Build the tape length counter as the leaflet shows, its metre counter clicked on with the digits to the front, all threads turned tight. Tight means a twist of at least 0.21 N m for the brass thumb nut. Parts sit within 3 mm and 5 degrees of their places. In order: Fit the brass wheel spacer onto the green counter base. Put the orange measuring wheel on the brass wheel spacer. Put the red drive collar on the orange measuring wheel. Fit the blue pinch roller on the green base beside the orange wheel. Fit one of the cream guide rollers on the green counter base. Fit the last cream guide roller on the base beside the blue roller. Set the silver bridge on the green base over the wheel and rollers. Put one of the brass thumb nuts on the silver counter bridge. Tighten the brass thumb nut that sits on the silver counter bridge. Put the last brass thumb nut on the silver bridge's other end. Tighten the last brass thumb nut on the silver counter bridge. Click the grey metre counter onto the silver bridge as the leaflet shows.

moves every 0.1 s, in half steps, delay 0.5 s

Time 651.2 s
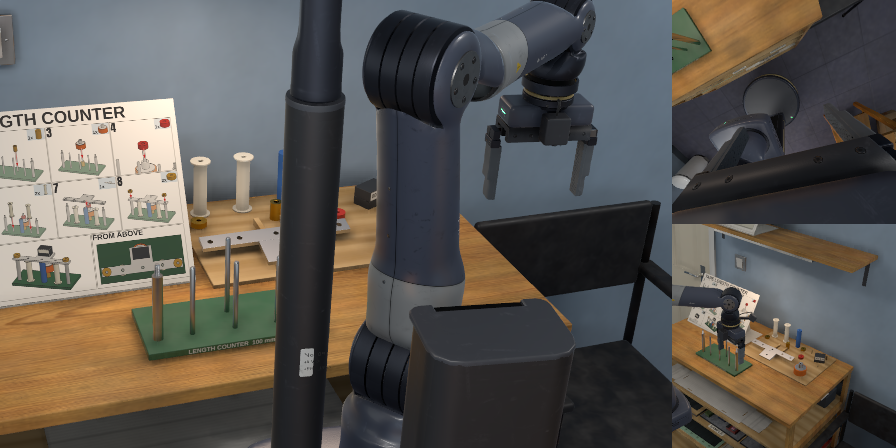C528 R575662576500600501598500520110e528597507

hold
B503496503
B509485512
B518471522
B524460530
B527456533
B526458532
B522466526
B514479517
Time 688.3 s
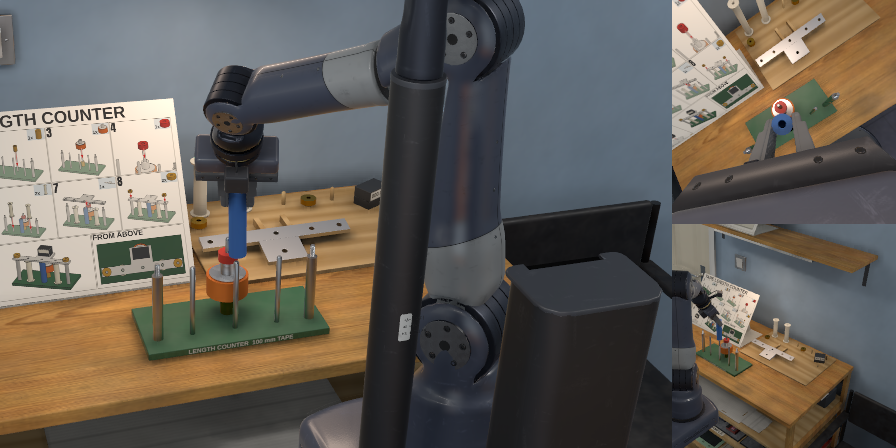C528 R477685609498586551600499504025e544597541

hold
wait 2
R502506498500500502500
R505514497
R504518499502500502500
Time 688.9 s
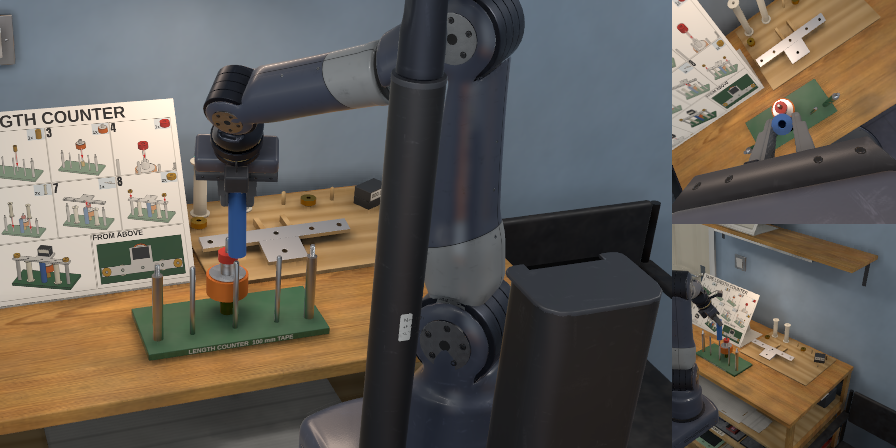C528 R477685609498586551600500504025e543597541

R502520500
R500526500
R502536500
R502556498
R502574498
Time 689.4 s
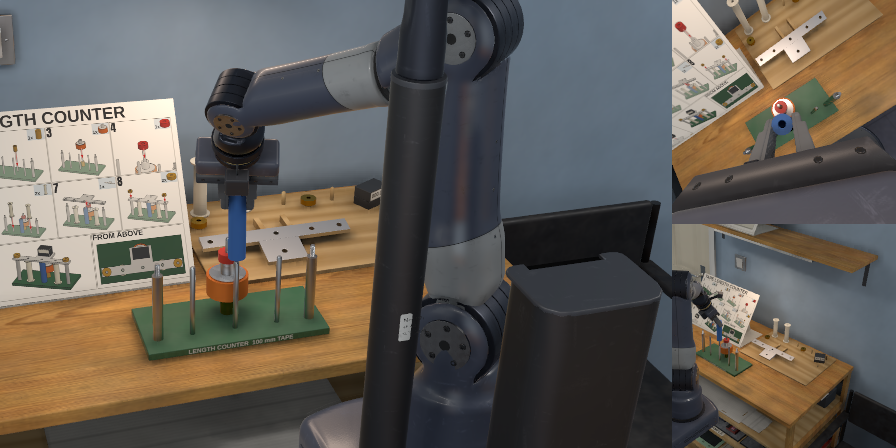C528 R477687609497586551600500504025e543597541

R502584498
R502582500
R502564500
R502542498
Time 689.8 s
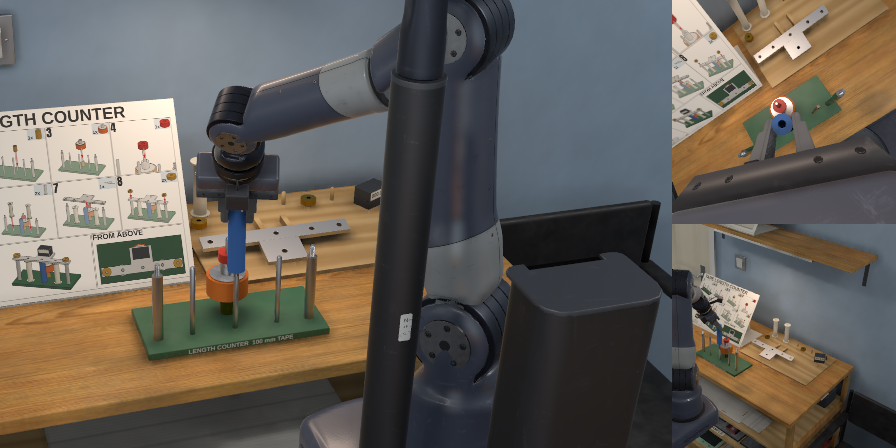C528 R477693609497585552600501504025e540597543

R502524498
R502514500
hold
R502500498
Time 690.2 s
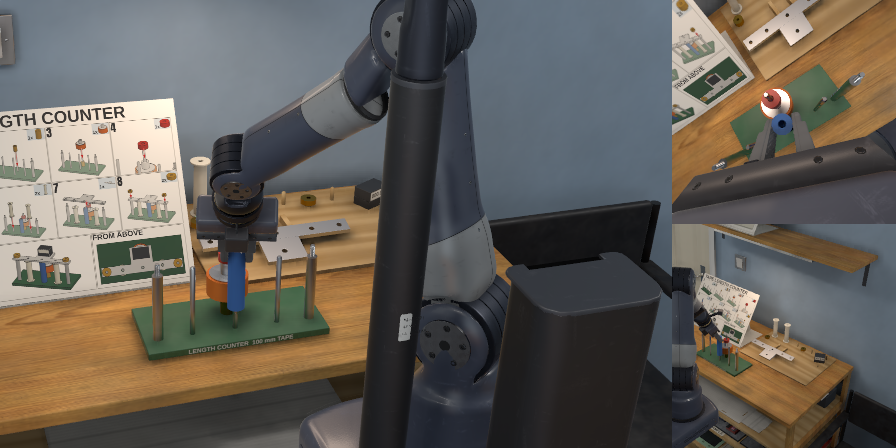C528 R477710609497585552600501504025e530600549

hold
R502500498498500500500
hold
hold
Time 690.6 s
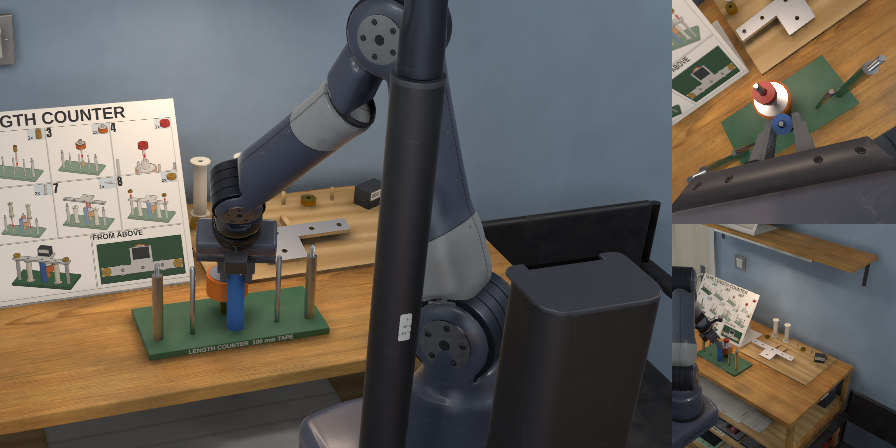C528 R477717609497585552600501504025e525602552

R502500500500500500511
hold
hold
hold
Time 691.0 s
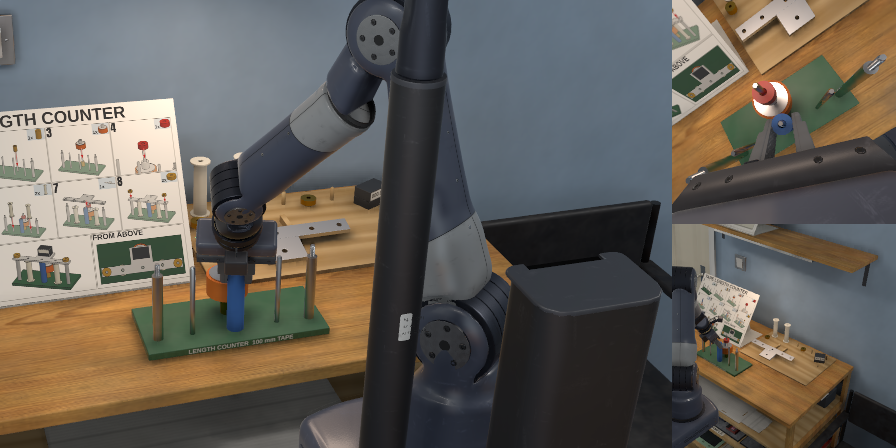C528 R477717609497585552600501504025e525602552

R502494500
R502470500
R501446506500500500516
R495440532500496500500
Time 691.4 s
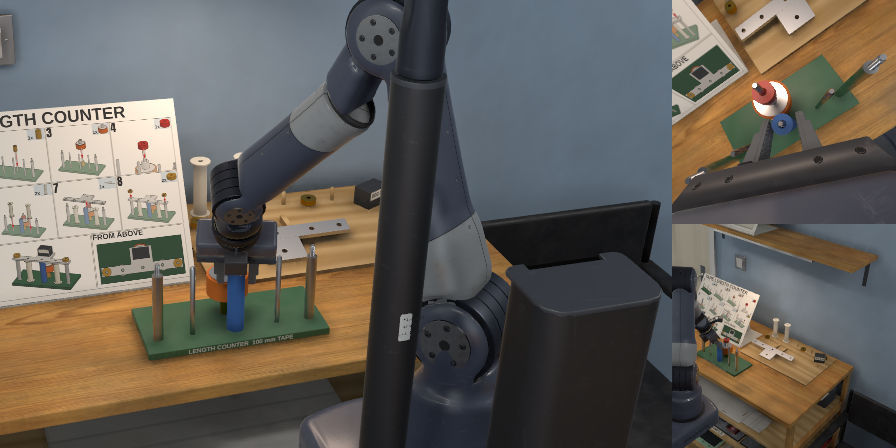C528 R477717609497585552600501504036e525602552

R486452565500490498500
R481468586500486498500
R479476598500486500500
R480478600500486500500
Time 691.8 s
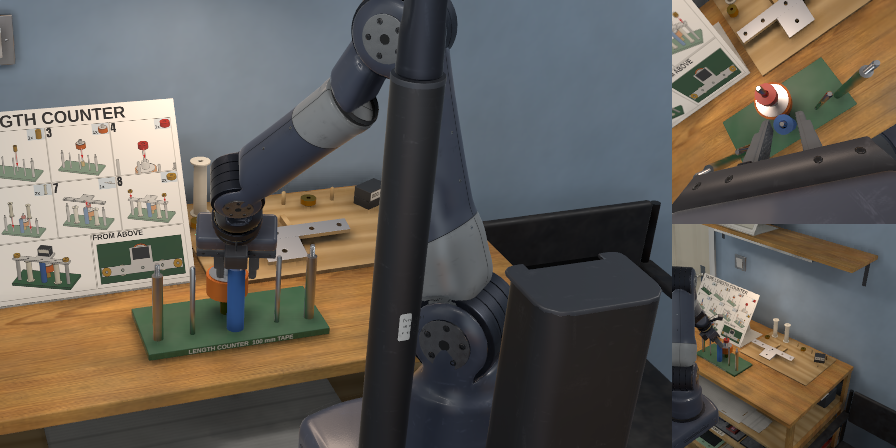C528 R477713609497586552600501504036e527601551

R478478600500486500500
R479480598500486500500
R481480598502484500500
R481480596502484502500
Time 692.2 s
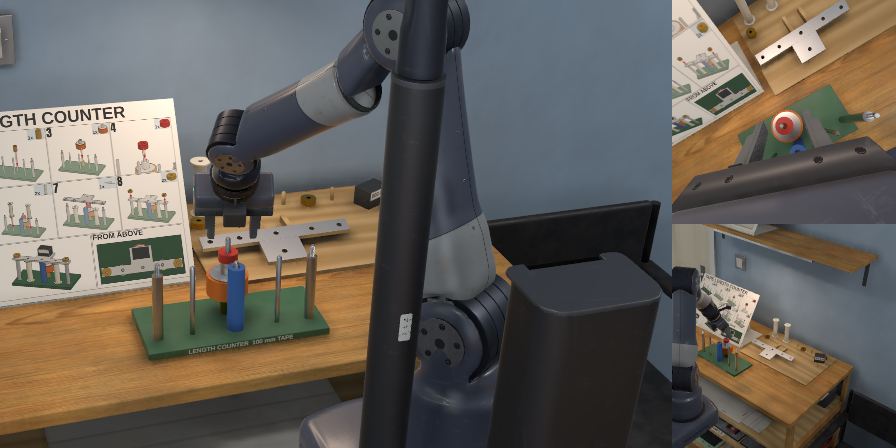C528 R474704623494586551599500512052e530600552

R481478598502486502500
R479480598502486500500
R478482600500486500500
R478486600500486500500
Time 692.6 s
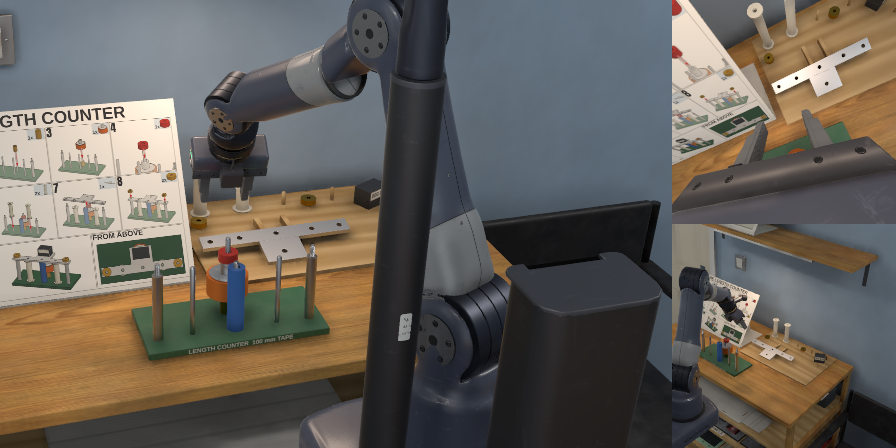C528 R469700645489586550598500522052e526604563

R479492598502484500500
R479500596502484500500
R479510596502486500500
R479528590502486500500
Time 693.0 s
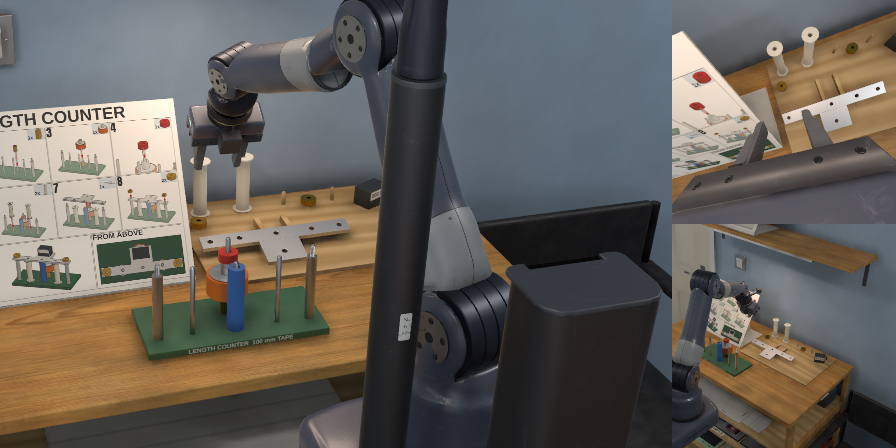C528 R465696666483586549595500533052e522610574

R479542579502486500500
R483554560502488502500
R488556536502492502500
R495534515
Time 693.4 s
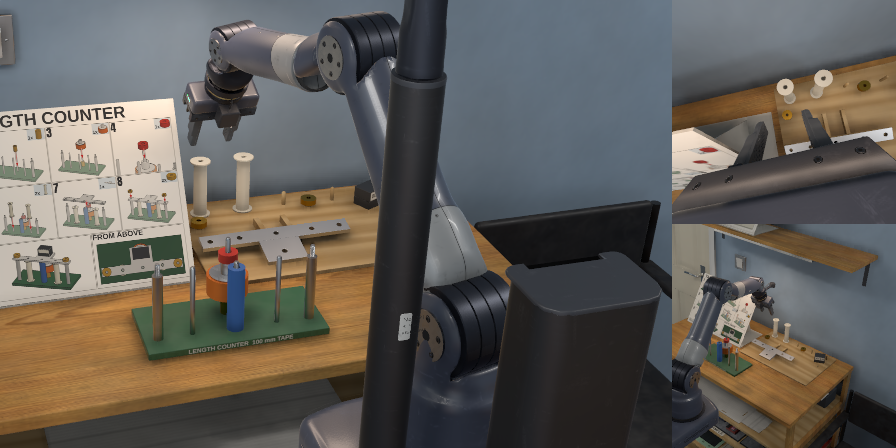C528 R460695688478586546590500543052e517622589

R499510504
hold
R502498498500500500500
hold
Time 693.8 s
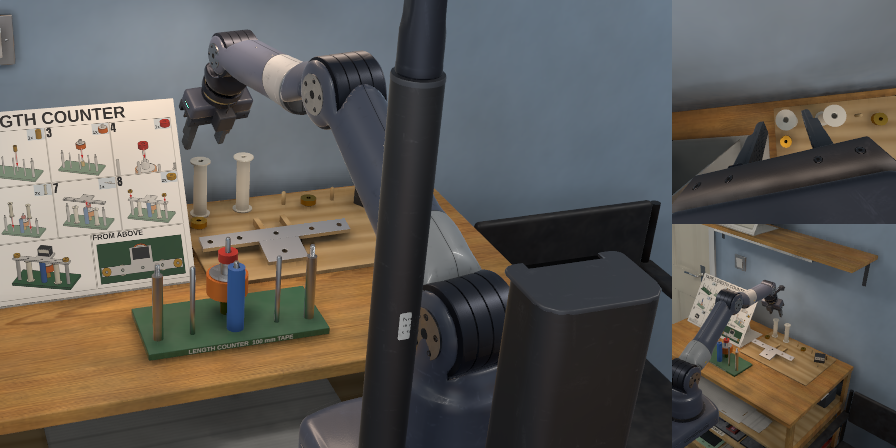C528 R455705703473586544586500552052e513640604

hold
hold
hold
R503496497
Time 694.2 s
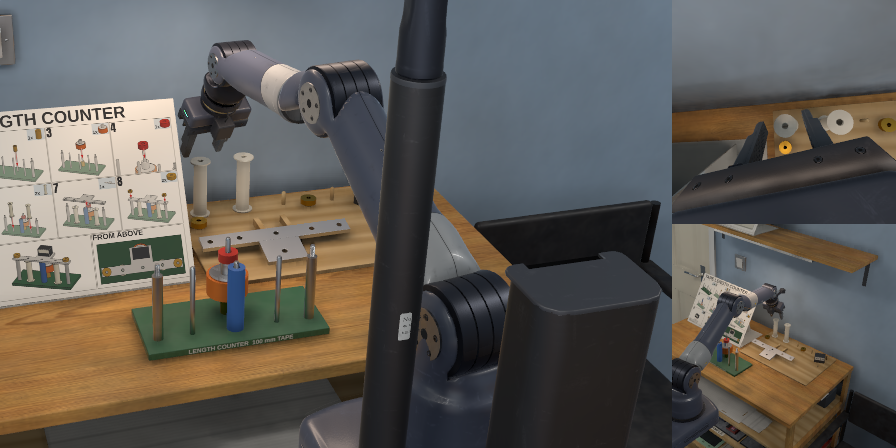C528 R455709705473586544585500552052e512644606

hold
hold
R502498498
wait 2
R500510498
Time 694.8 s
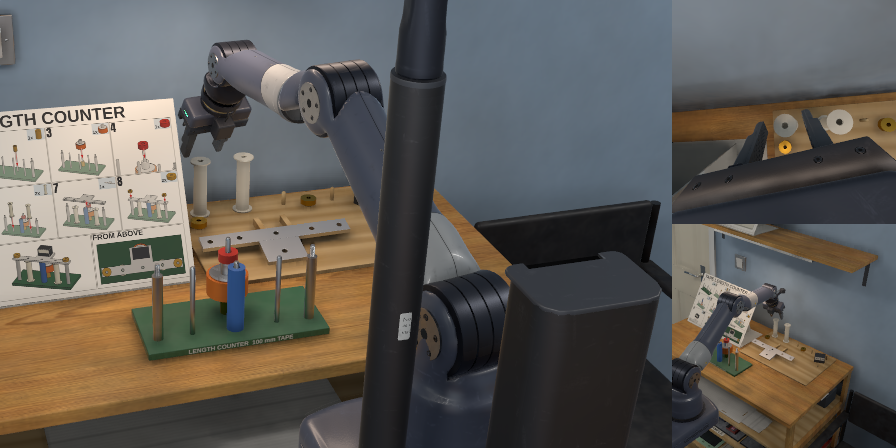C528 R455708704473586544585500552052e512644606

R500524498500498500500
R501530496
R500524498
R500512498
R500504498
hold
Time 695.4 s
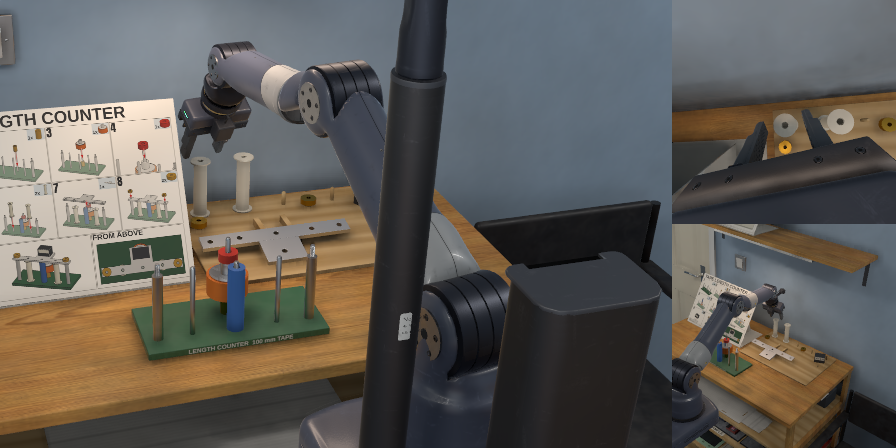C528 R455710704473586544585500552052e512644606

R502498498500500500460
R502498498500500500460
R502498498500500500460
R502498498500500500460
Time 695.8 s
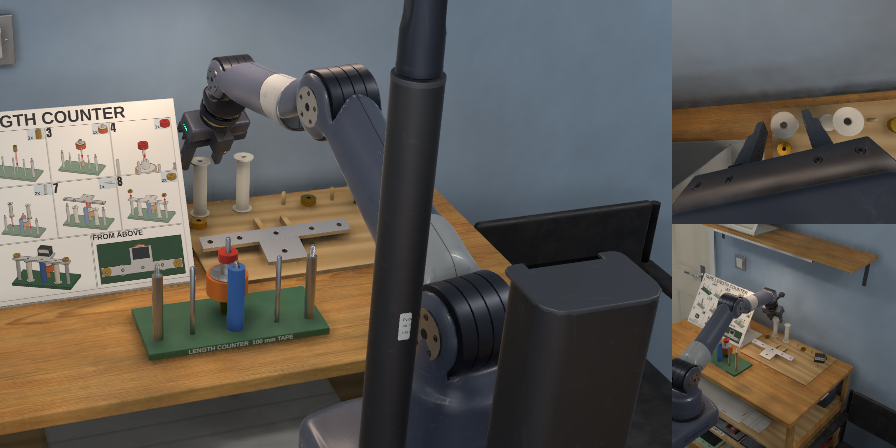C528 R454715704473586544585500553052e511646607

hold
hold
hold
hold
R502472498
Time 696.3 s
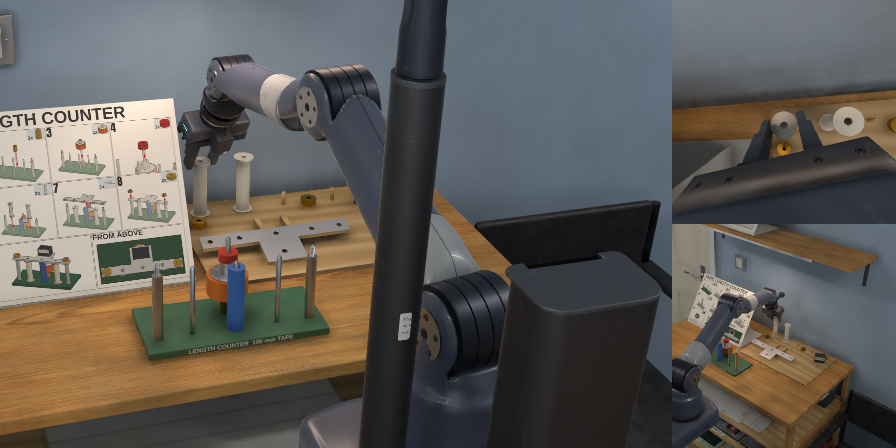C528 R454715704473586544585500553035e511646607

R503442497
R506418489500494500500
R510410482500490500500
R513406470500486500500
R513410458500484500500
R512424437500478502500
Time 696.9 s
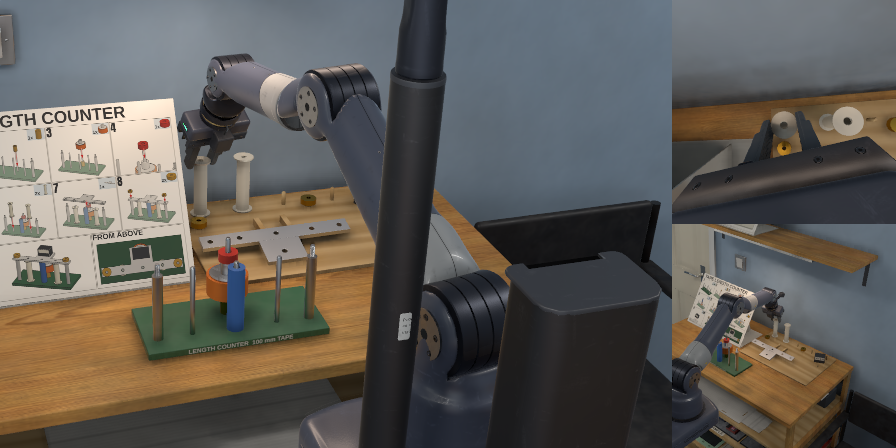C528 R454713704473586544585500553034e511645606

R510444416500474502500
R509460402500472500500
R508470397500470500500
R506478395498470500500
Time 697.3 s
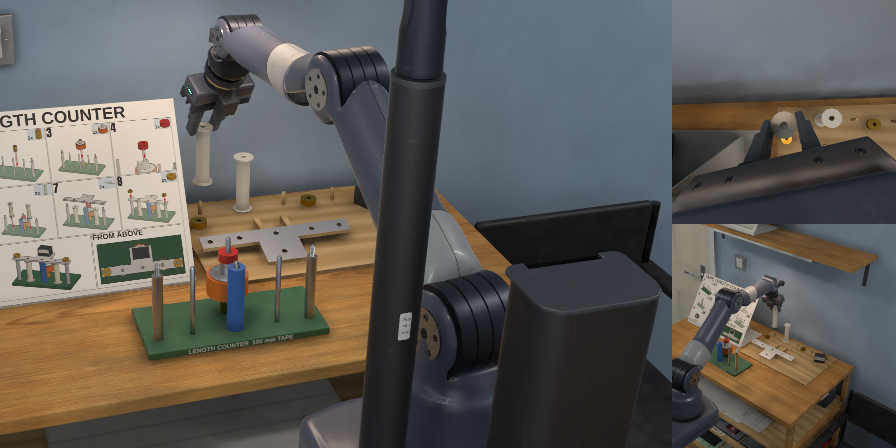C528 R456695700470586542581500559034e515636602

R506484395498470500500
R505490391500470500500
R507492393500472500500
R506492395498472500500
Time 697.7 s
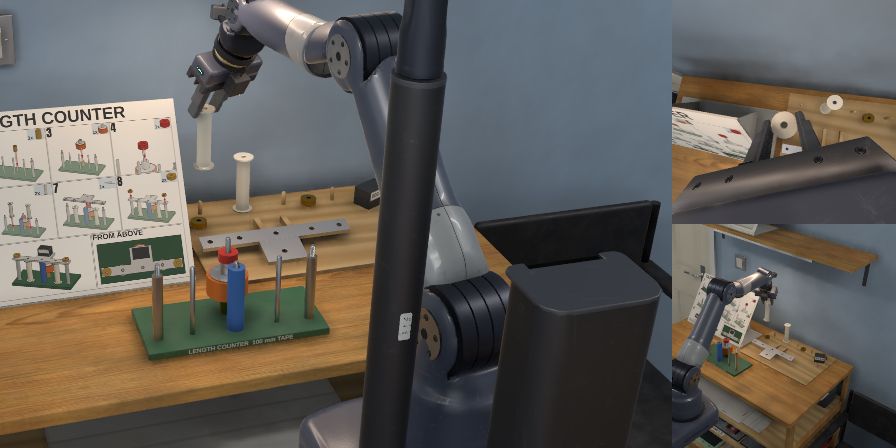C528 R458682684462585536569500572034e521620590

R505494393498470500500
R507496393500470500500
R507496393500470500500
R507496393498470500500
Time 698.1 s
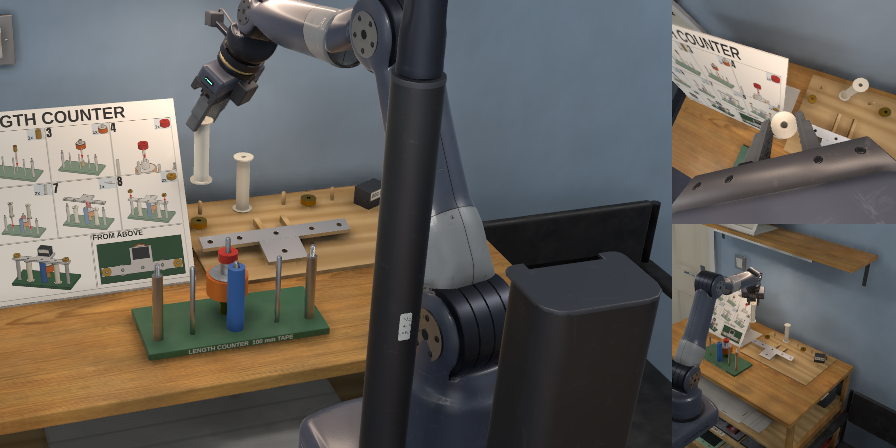C528 R458679661455585527551500586034e528609575

R506496395498472500500
R507498393500472500500
R508502397500472500500
R507516420498474500500
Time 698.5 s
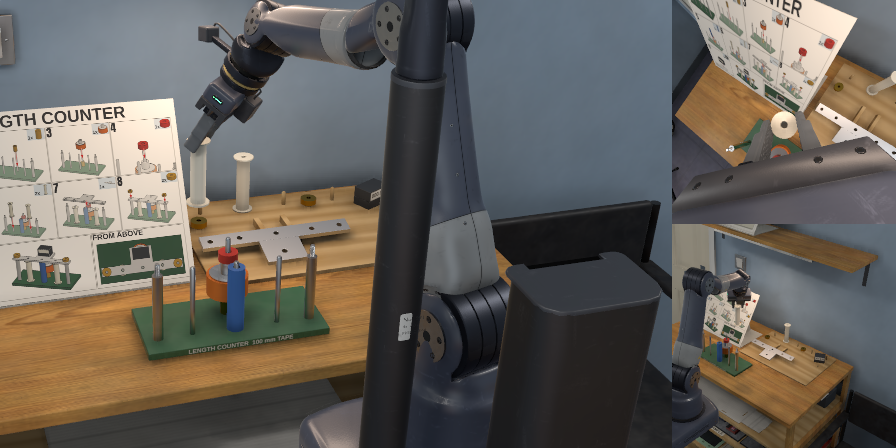C528 R459678638451585517532500595034e534602562

R503528447498480500500
R502522474
hold
hold
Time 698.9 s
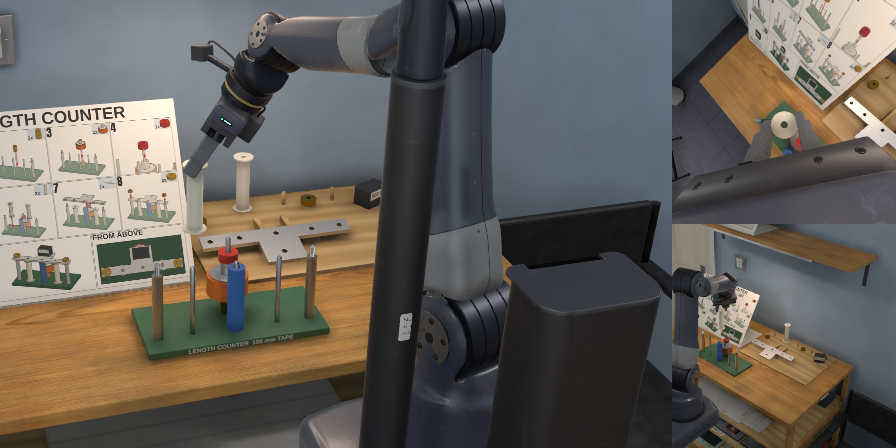C528 R460677615448585506511499599034e541598550

hold
hold
R502500500
R502502500
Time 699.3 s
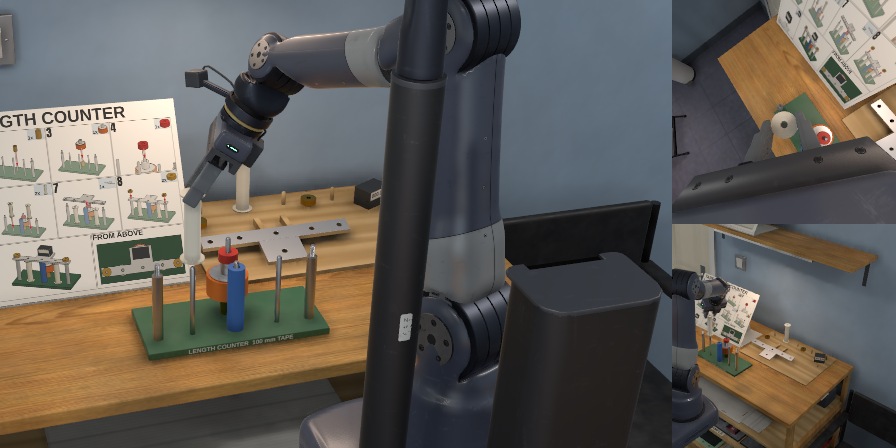C528 R461682602448586498497500600034e543597546

R502502502
hold
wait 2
R502504498502498500500
R503512497
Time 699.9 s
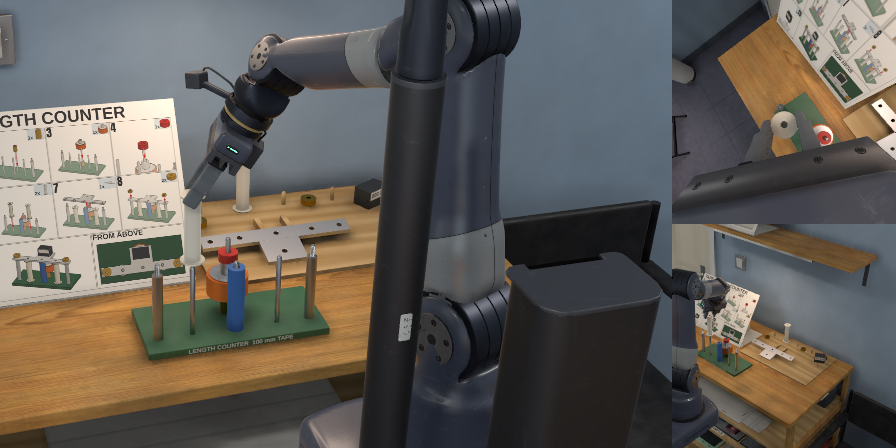C528 R461682602448586498497500600034e543597546

R502516498
R502520498
R502526498
R502536500
R502556500
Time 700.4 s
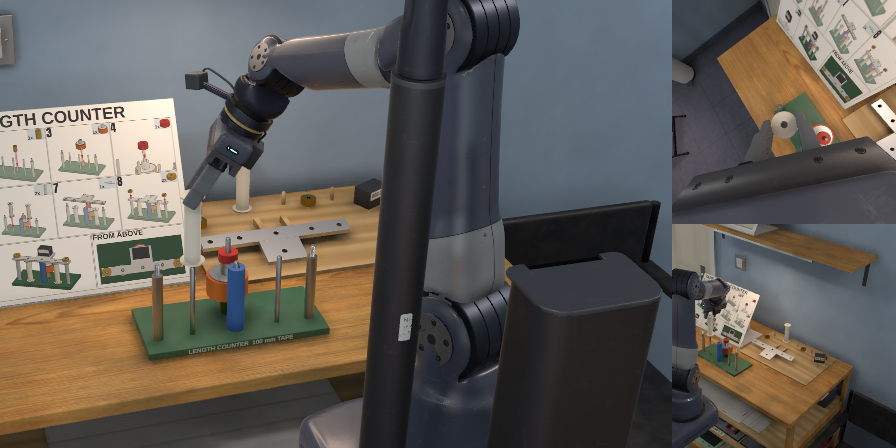C528 R461683603448586499496500600034e543597547

R502574500
R502582500
R502580498
R502564498
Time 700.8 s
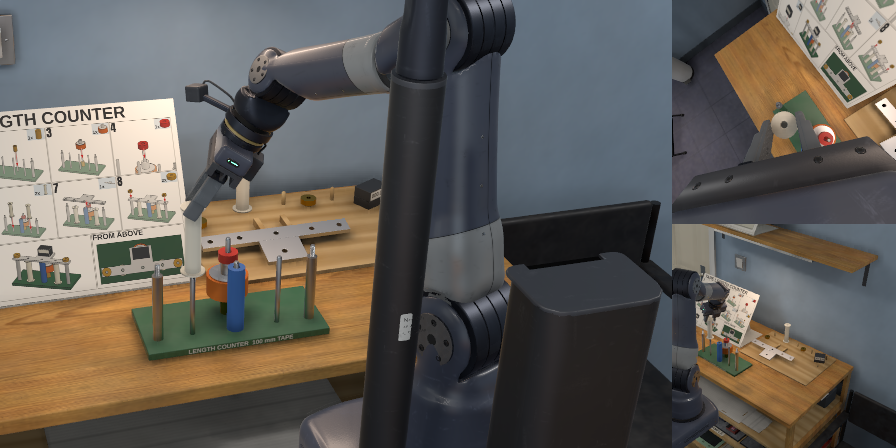C528 R461687602448586499496499600034e541598548

R502542498
R502524500
R502514498
hold
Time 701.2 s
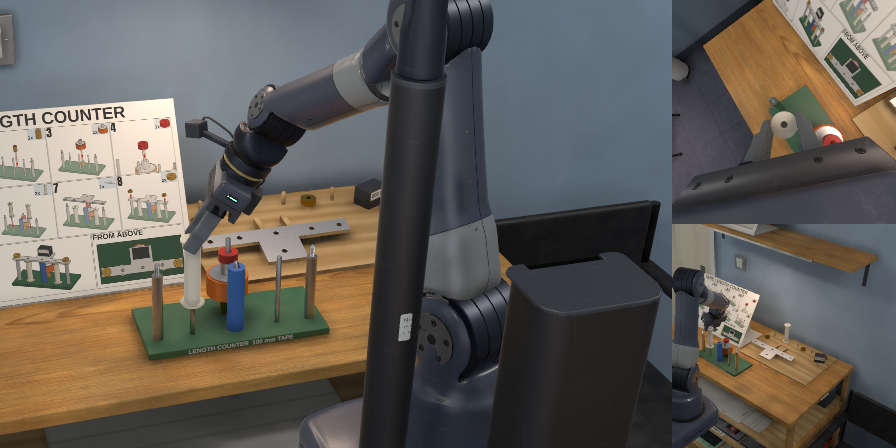C528 R461702603448586498496499600034e535600554

hold
hold
R502500500500500500512
hold
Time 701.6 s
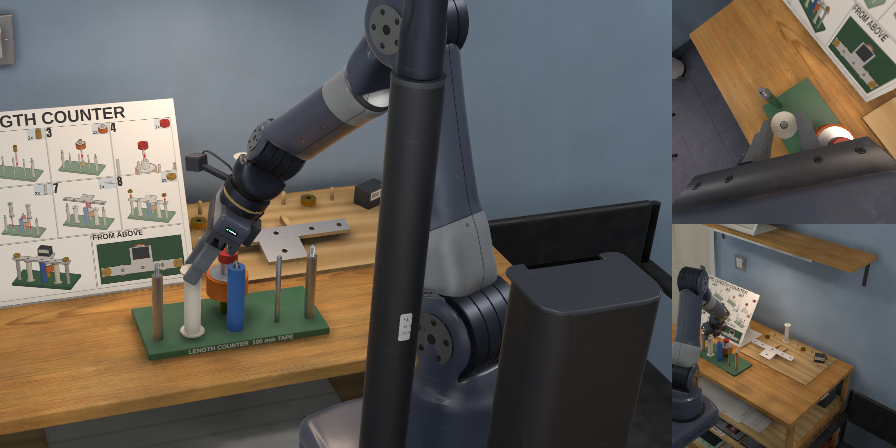C528 R461713603448586499496499600034e530602560

hold
hold
R502482498500502500500
R502454500500504500500
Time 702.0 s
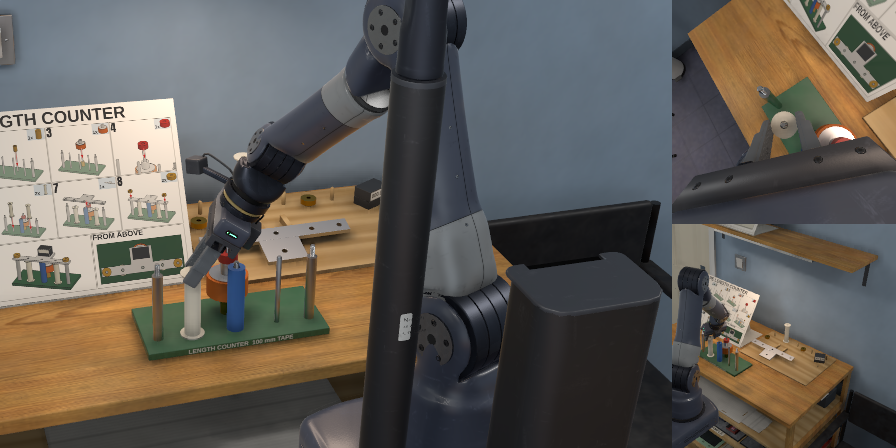C528 R461714602448585499496499600034e530602560

R504442521498510500506
R506452557498520500500
R510472588498526500500
R511490601500528500500
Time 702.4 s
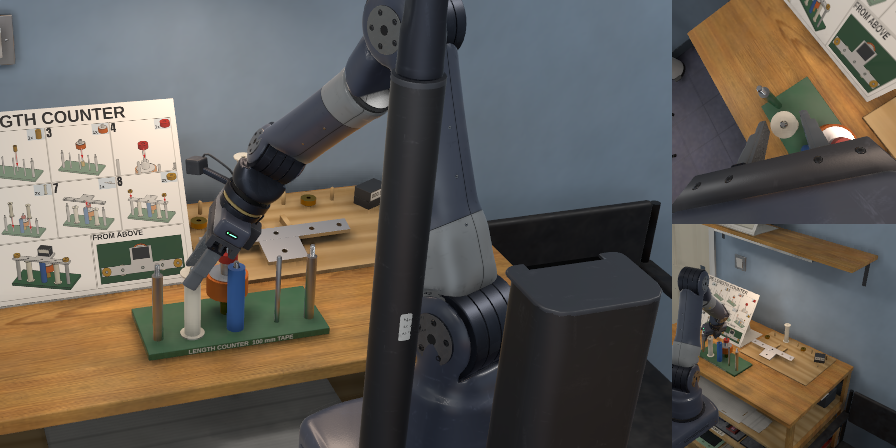C528 R461714603448586499496499600046e530602560

R512502607500530500500
R511506609500530500500
R512506607502528500500
R511506609502528500500
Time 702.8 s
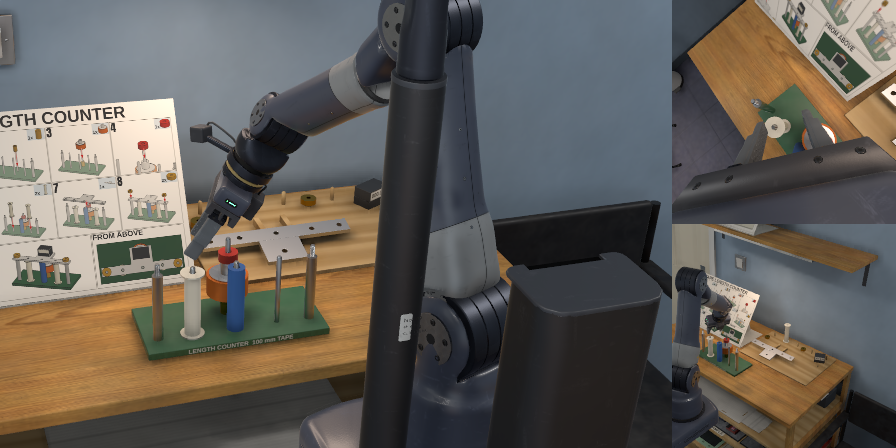C528 R462703610449586504507500600052e534600557

R512506605502528500500
R514508607500530500500
R514506607500530500500
R512506605502528500500
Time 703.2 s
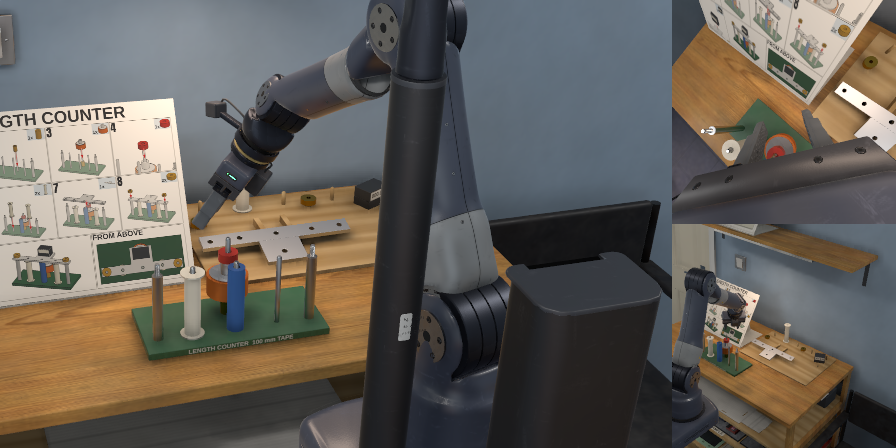C528 R464704634451586514528501596052e531604566

R512504605502528500500
R514506607502530500500
R514506605502530500500
R514506605502530500500
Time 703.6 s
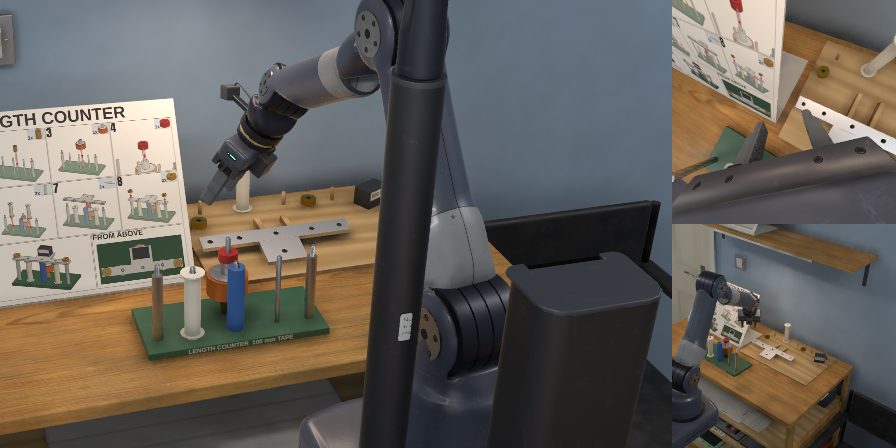C528 R466705657455586524548501588052e528610578

R514504605500528500500
R513504603500528500500
R513504593502526500500
R511504574502520500500
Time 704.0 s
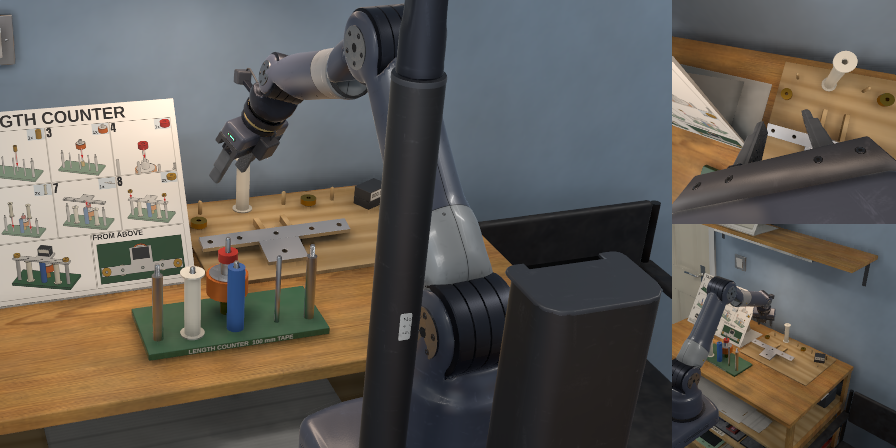C528 R469707680461586533566500575052e525619590

R506500548502512500500
R502498521502506500500
hold
hold
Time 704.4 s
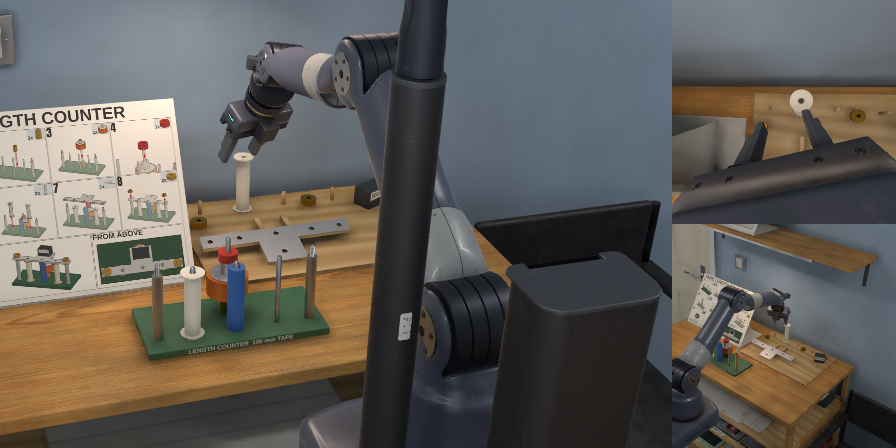C528 R472708703469586540580501560052e522632603

R502498498
hold
hold
R503496497
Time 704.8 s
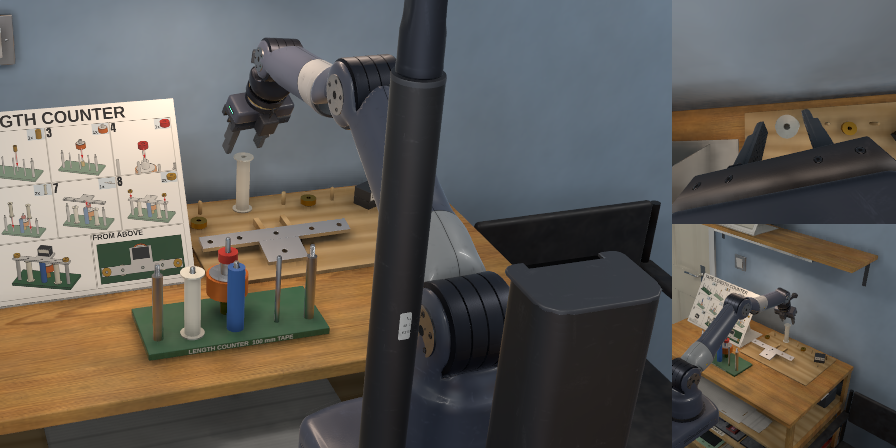C528 R473709712472586543585500553052e521642610

hold
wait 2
R500512498
R500524498
R503530497
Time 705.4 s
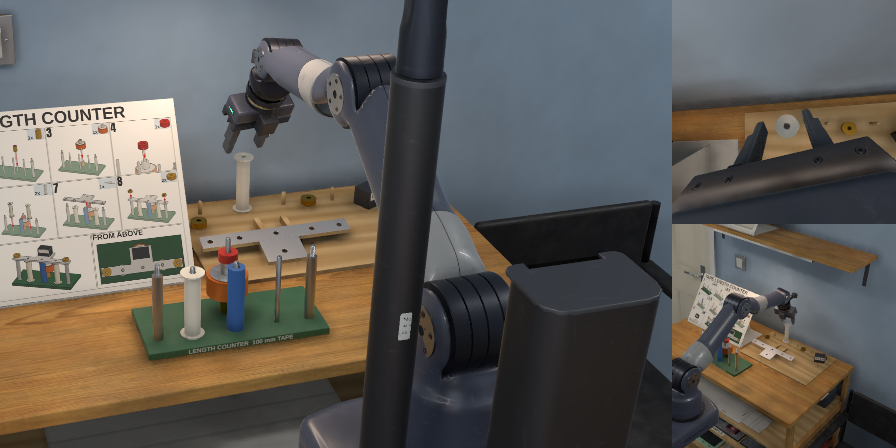C528 R473709712472586544585500553052e521642609

R503524497500502500500
R502514498
hold
hold
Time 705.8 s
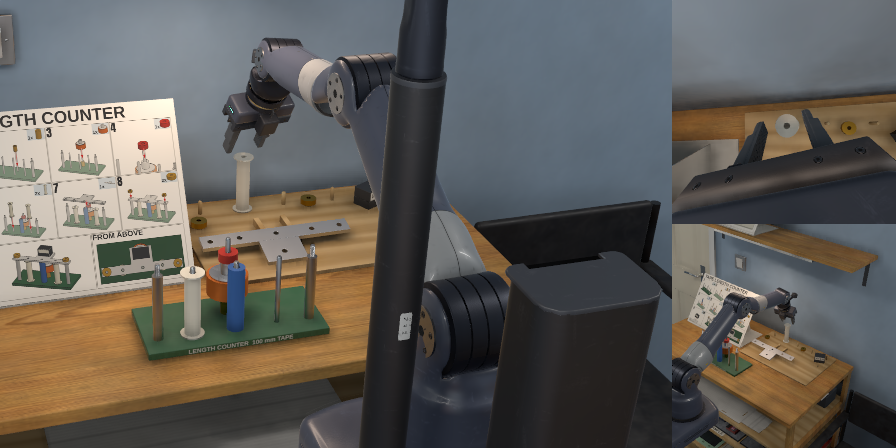C528 R473709711472586544585500553052e521642609

R502498498500500500460
R502498498500500500460
R502498498500500500460
R502498498500500500460
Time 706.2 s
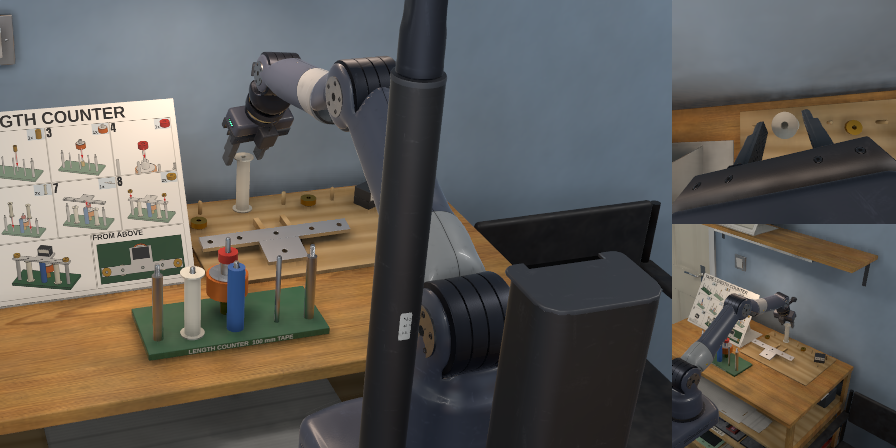C528 R473715711473586544585500553052e521643610

hold
hold
hold
hold
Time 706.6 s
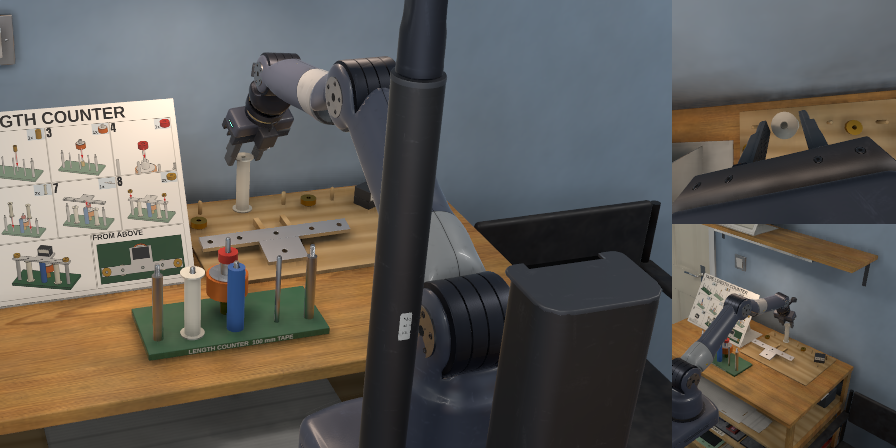C528 R473715711473586544585500553040e521643610

R500472498
R501446494500498500500
R506436471500492500500
R512442443500484500500
R517452420500478500500
R520464406500476500500
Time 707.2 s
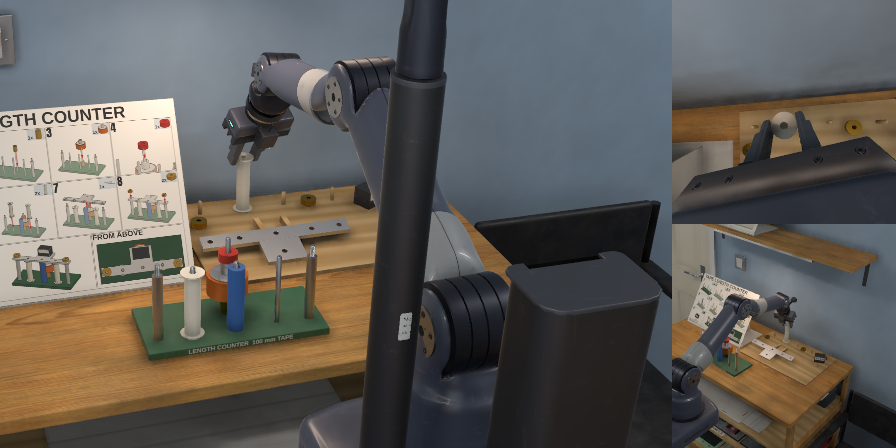C528 R473715711473586544585500553034e521643610

R521472402498476500500
R522472400498476500500
R519470402498474500500
R519470402500474500500
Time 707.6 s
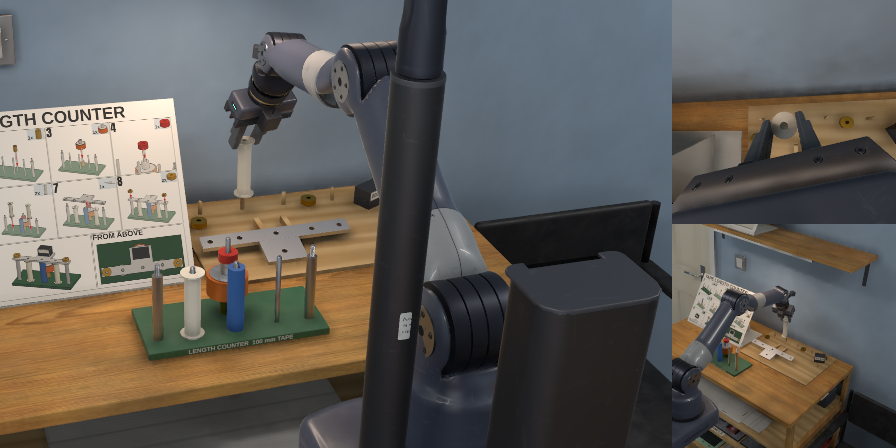C528 R474703705470586542582500558034e523634604

R522470400500476500500
R522470398498476500500
R522470400498474500500
R522470400498474500500
